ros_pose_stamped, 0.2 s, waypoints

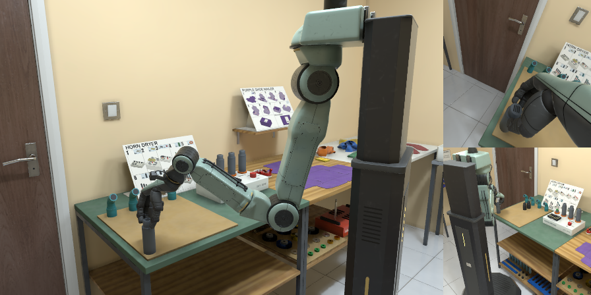R 544 241 122, 7 25 -97, 95 -30 0, 35, tips 20 29 148, 31 83 150, 8 82 150, -13 48 80. Base. Camera -232 968 584, 54 -82 -21, -84 -55 -2
pose: {position: {x: 0.5435, y: 0.2409, z: 0.1216}, orientation: {x: -0.799, y: -0.587, z: -0.105, w: 0.079}}
gripper: {position: 0.0349}
thumb: {thumb_x: 0.0198, thumb_y: 0.0287, thumb_z: 0.1482}
index: {index_x: 0.0312, index_y: 0.0833, index_z: 0.1498}
middle: {middle_x: 0.0082, middle_y: 0.0821, middle_z: 0.1500}
ring: {ring_x: -0.0133, ring_y: 0.0482, ring_z: 0.0796}
base: {forward: 0.0000, left: 0.0000, turn_left: 0.000}

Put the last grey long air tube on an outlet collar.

pose: {position: {x: 0.5436, y: 0.2410, z: 0.1205}, orientation: {x: -0.799, y: -0.587, z: -0.105, w: 0.078}}
gripper: {position: 0.0128}
thumb: {thumb_x: 0.0198, thumb_y: 0.0387, thumb_z: 0.1492}
index: {index_x: 0.0312, index_y: 0.0723, index_z: 0.1498}
middle: {middle_x: 0.0082, middle_y: 0.0753, middle_z: 0.1500}
ring: {ring_x: -0.0133, ring_y: 0.0485, ring_z: 0.0791}
